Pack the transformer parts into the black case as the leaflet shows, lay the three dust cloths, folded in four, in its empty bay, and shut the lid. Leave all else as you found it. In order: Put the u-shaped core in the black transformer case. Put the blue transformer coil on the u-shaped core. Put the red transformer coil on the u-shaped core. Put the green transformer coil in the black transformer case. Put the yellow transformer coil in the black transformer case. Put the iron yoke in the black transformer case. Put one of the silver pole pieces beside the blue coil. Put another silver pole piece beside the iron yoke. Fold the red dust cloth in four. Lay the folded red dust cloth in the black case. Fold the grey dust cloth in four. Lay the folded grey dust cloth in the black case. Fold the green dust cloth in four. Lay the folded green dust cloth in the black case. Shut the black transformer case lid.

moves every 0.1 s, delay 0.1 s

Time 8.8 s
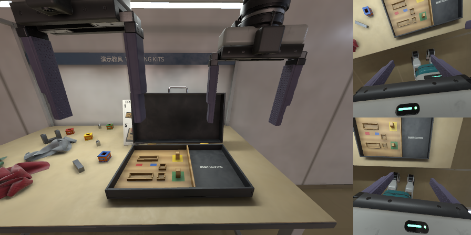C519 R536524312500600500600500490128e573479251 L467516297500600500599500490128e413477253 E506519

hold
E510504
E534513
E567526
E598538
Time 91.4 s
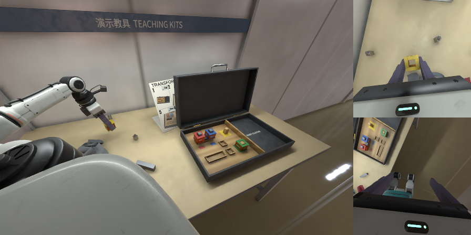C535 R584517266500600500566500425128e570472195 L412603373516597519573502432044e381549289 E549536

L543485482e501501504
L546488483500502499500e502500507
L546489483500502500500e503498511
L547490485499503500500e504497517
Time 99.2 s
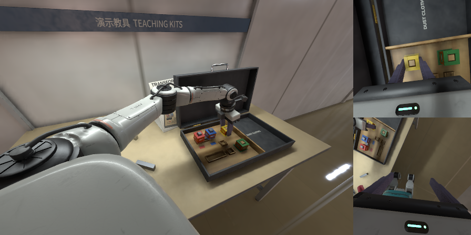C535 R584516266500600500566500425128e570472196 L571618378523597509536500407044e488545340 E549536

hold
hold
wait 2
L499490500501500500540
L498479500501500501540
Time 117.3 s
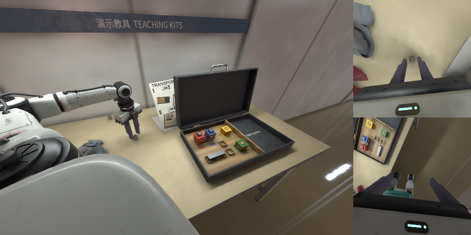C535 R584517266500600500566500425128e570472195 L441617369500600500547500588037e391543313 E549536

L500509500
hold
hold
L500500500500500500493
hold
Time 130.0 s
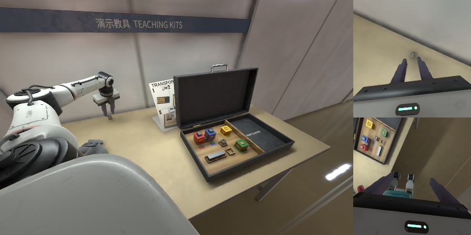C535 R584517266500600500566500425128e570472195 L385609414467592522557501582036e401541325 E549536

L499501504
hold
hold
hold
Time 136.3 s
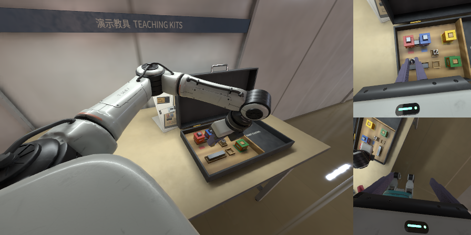C535 R584517266500600500566500425128e570472195 L543598340484591538593501537019e485530341 E549536

L541513510
L535514510501501499500
L528513508
L520510506
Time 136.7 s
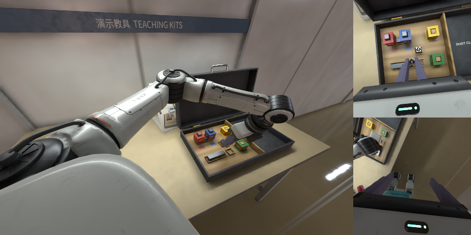C535 R584517266500600500566500425128e570472195 L560604344485591538593501536019e498534334 E549536

L510505504
L503501502
hold
hold
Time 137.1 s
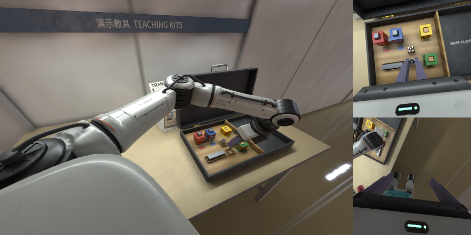C535 R584517266500600500566500425128e570472195 L564606345486591538594500535019e500535333 E549536

hold
L501503499
L502507497
L502510497
L502509498
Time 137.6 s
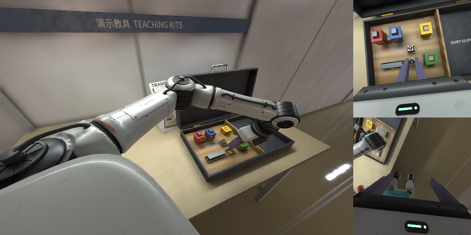C535 R584517266500600500566500425128e570472195 L565609345486591539594500535019e501536332 E549536

L501505499
hold
hold
L500500500
L500502500
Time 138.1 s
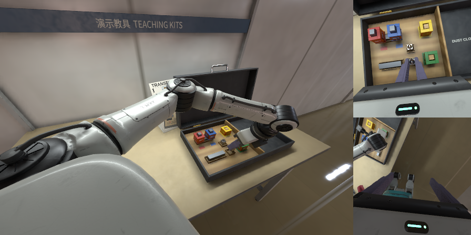C535 R584517266500600500566500425128e570472195 L565610344486591539594500535019e502537332 E549536

L500503500
L500504500
L500504500
L500504500
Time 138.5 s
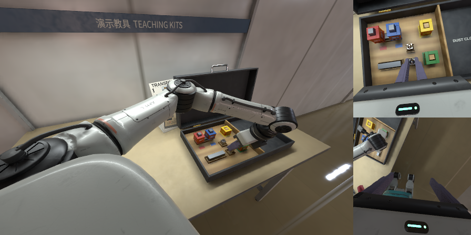C535 R584517266500600500566500425128e570472195 L565612344486591538594500535019e502538332 E549536

L500503500
L500503500
L500504500e499499500
L500504500e501497499
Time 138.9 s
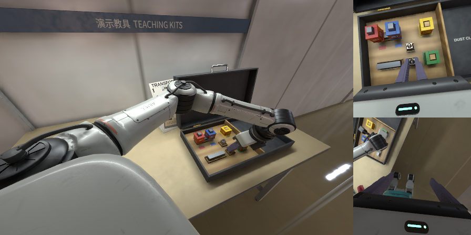C535 R584517266500600500566500425128e570472195 L565614345486591538594500535019e502539332 E549536

L500504500e502499499
L500503500e501503500
L500503500e500503500
L500503500
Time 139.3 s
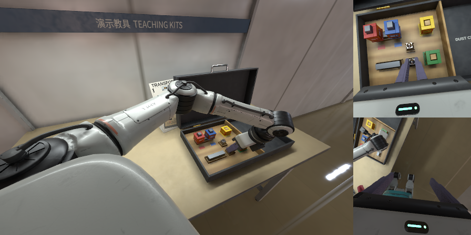C535 R584517266500600500566500425128e570472195 L565615345486591539594500535019e502539332 E549536

hold
hold
L500500500500500500500
hold
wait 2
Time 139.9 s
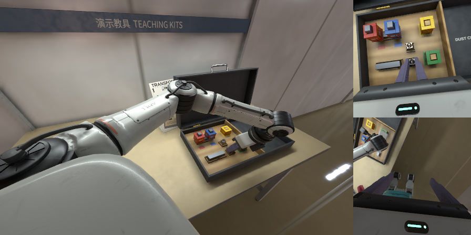C535 R584517266500600500566500425128e570472195 L565615345486591539593499536019e502539332 E549536

L500501500500500500515
hold
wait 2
L500501500
hold
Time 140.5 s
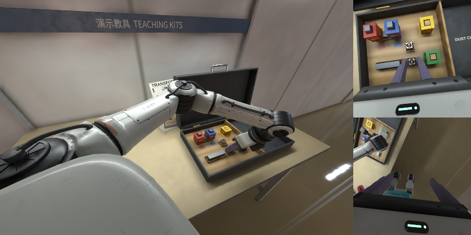C535 R584517266500600500566500425128e570472195 L565615345486591539593500535034e502539332 E549536

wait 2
R502504497500500500460 L500490498500500500526
R505508493500500500460e510503491 L501479495499501500500
R508512489500500500460e516506486 L501467494499503500500
R509515488e519508484 L499462494498506500500
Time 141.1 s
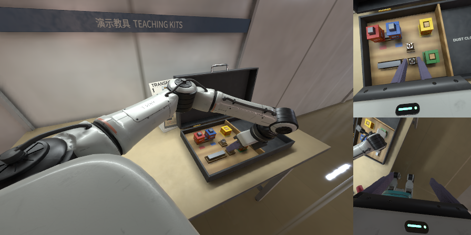C535 R586519264500600500566500425118e574473192 L565609343486591538594500534034e501535332 E549536

R509516487500500500460e519509484 L493465495496510500500
R509516487500500500472 L486471496494514500500
R509516487 L480475496494516499500
R510516486e514509485 L475477496494516499500
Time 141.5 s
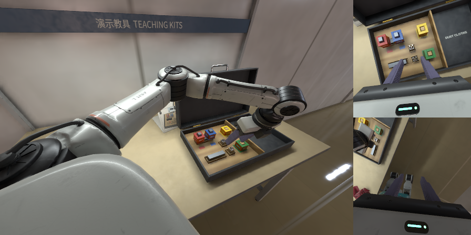C535 R590527258500600500566500425060e581477184 L561594341493594534599501517060e490528338 E549536

R510516486e517513485 L472480496493516500500
R510516487 L473482496493516501500
R509516487 L474483497494515501500
R509516486 L476483498495515502500
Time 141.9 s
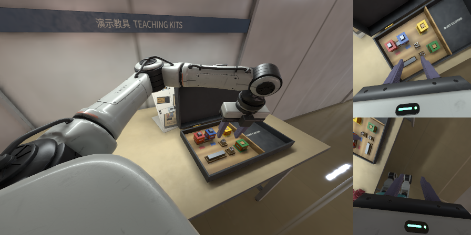C535 R594534252500600500566500425060e587481178 L549585339502597526600500492060e474525344 E549536

R510516486 L477484498495516503500
R510516487 L477484498494516503500
R510516487 L477485499494516503500e476495502
R510516487e512515486 L477486500495516503500
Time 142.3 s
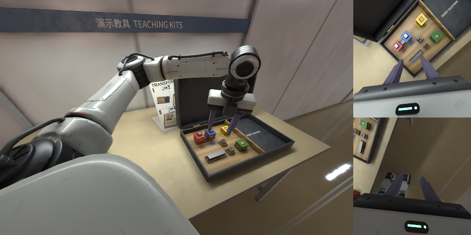C535 R599541246500600500566500425060e590485171 L539578338504598517595501468060e463524345 E549535

R510516486 L476486501495516503500
R510516486 L476487501495516503500
R509516487 L476488502495516503500
R509516487 L477488502495516503500
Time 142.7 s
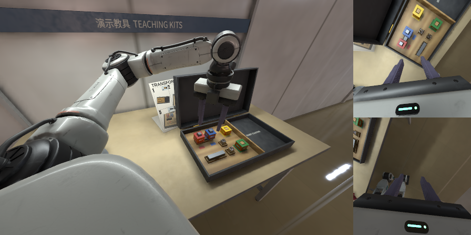C535 R603548240500600500566500425060e594491165 L528572339504600508583501445060e453524346 E549536

R509515488 L479490502496514503500
R508513489 L481493503497513503500
R506510491 L484495503497510503500
R504508494 L489496502497507502500
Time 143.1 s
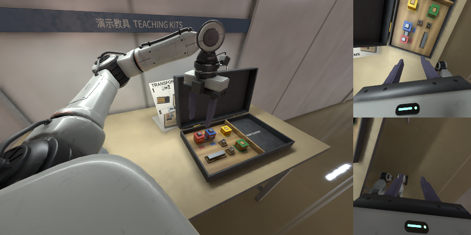C535 R607555235500600500566500425060e596496160 L519568340501600502570501428060e447524346 E549536

R502504497 L494498501498504501500
R501501499 L498500500
hold
hold
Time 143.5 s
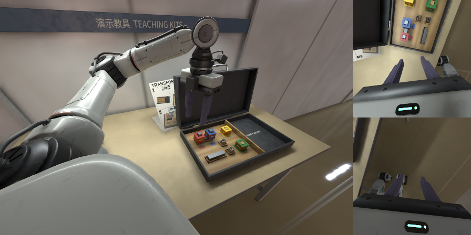C535 R607556233500600500566500425060e597496159 L517567340500600499566500425060e446525345 E549536

B500500502
B500500508
B500500516
B500500524
L499500501 B500500532
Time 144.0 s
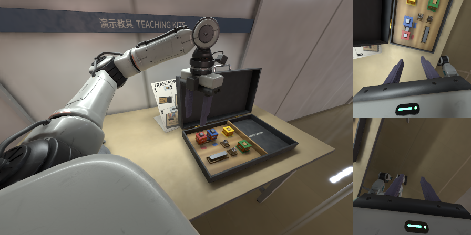C535 R607556233500600500566500425060e597496161 L517567340500600499566500425060e445525345 E549536

R500500501 B500500539
B500500546
B500500553
B500500560
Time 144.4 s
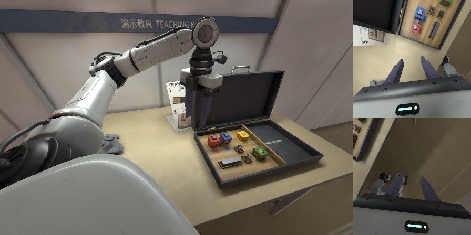C535 R607556234500600500566500425060e598496162 L516567340500600499566500425060e443525345 E549536

L499500500 B500500565
B500500569
B500500573
R500500501 B500500576
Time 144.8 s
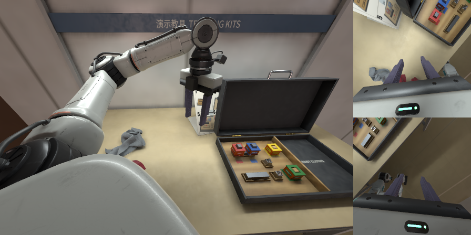C535 R607556234500600500566500425060e598496163 L516567340500600499566500425060e442525344 E549536

B500500579
B500500580
B500500581
B500500580
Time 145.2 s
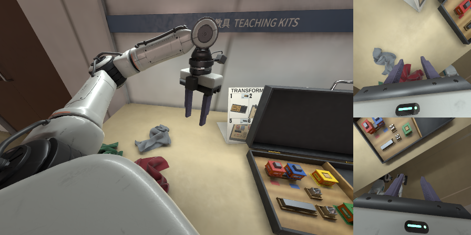C535 R607556234500600500566500425060e598496164 L516567340500600499566500425060e442525344 E549536

B500500579
B500500577
B500500575
B500500571
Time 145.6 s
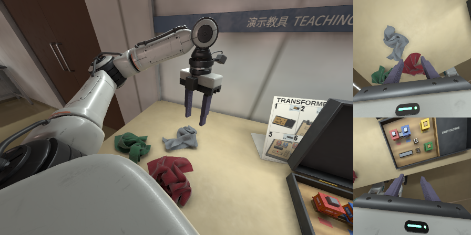C535 R608556234500600500566500425060e598496163 L516567340500600499566500425060e442525344 E549536

B500500567
B500500562
R500500499 B500500556
B500500549
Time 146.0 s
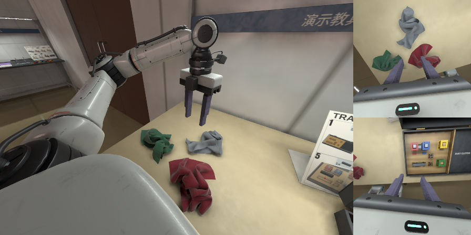C535 R608556234500600500566500425060e598496162 L516567340500600499566500425060e443525345 E549536

B500500542
B500500535
L501500500 B500500528
R500500499 B500500520
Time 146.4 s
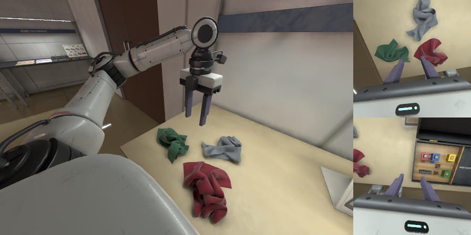C535 R608556234500600500566500425060e597496161 L516567340500600499566500425060e445525345 E549536

B500500511
L501500499
hold
hold
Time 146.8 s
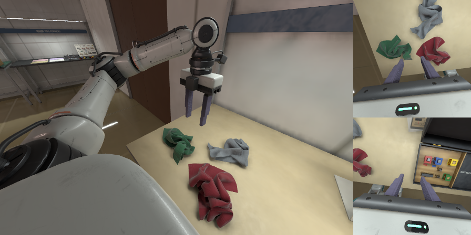C535 R607556234500600500566500425060e597496159 L517567340500600499566500425060e446525346 E549536

hold
E499500
E488505
E462517
E429531
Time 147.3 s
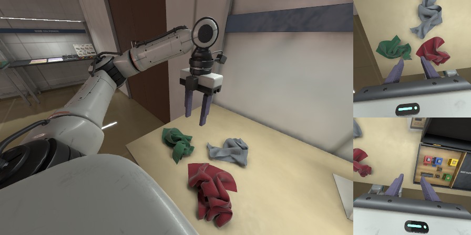C536 R607556237500600500568500427060e598496162 L514567341500600499568500427060e443524344 E547536

E399544
E382552
E383552
E401544
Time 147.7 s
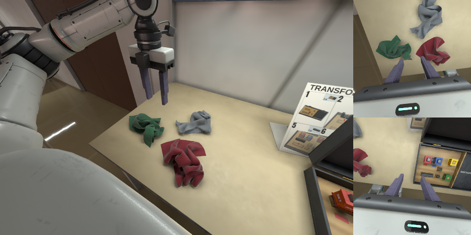C547 R594552283500600500592500462060e617492212 L465563338500600499592500462060e400520312 E523547

E434529
hold
hold
hold
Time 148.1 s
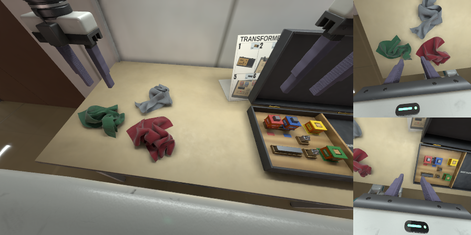C554 R575550309500600500599500489060e617490248 L436560326500600499599500489060e381518283 E506554

hold
hold
hold
R494502502500504500480
R488505503500508500500
